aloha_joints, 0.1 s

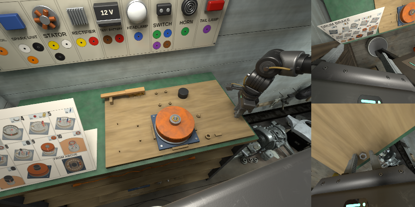R joints 94 71 -120 98 -64 -2 -120, 418 -541 32, 0 0 -100, 83 -56 0, 36. L joints 0 137 35 119 -66 54 121, 372 342 496, 16 -15 -97, -55 -84 4, 110. Torso joints 741. Base. Head -18 50. Camera 123 -24 632, 61 -20 -77, -31 -95 0
[-0.003, 2.400, 0.611, 2.073, -1.154, 0.936, 2.107, 1.00, 1.647, 1.241, -2.101, 1.707, -1.110, -0.038, -2.101, 0.32, 0.741, 0.000, 0.000, 0.000, -0.317, 0.879]

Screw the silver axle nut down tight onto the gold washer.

[-0.004, 2.400, 0.612, 2.073, -1.154, 0.936, 2.107, 1.00, 1.647, 1.241, -2.101, 1.706, -1.110, -0.038, -2.101, 0.00, 0.741, 0.000, 0.000, 0.000, -0.316, 0.879]
